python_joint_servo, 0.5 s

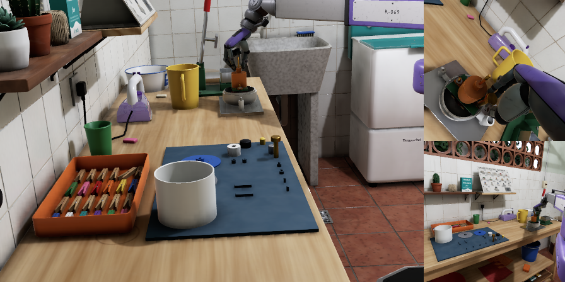R joints 77 91 262 29 -75 -63, 316 -736 146, -7 3 -100, 95 -29 -7, 17, tips 14 31 122, 24 63 123, 7 63 122, -9 30 73, -16 31 63. Torso joints 687. Base. Camera 1371 894 513, -47 -82 -32, -86 51 -6
arm.servo_j([1.341, 1.581, 0.262, 0.510, -1.310, -1.108])
arm.gripper.move(0.017)
arm.move_thumb(0.014, 0.031, 0.122)
arm.move_index(0.024, 0.063, 0.123)
arm.move_middle(0.007, 0.063, 0.122)
arm.move_ring(-0.009, 0.030, 0.073)
arm.move_little(-0.016, 0.031, 0.063)
torso.move(0.687)
base.move(0.000, 0.000, 0.000)

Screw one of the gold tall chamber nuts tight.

arm.servo_j([1.225, 1.582, 0.204, -0.099, -1.017, 0.190])
arm.gripper.move(0.002)
arm.move_thumb(0.016, 0.044, 0.117)
arm.move_index(0.023, 0.056, 0.121)
arm.move_middle(0.006, 0.057, 0.120)
arm.move_ring(-0.009, 0.028, 0.067)
arm.move_little(-0.016, 0.030, 0.059)
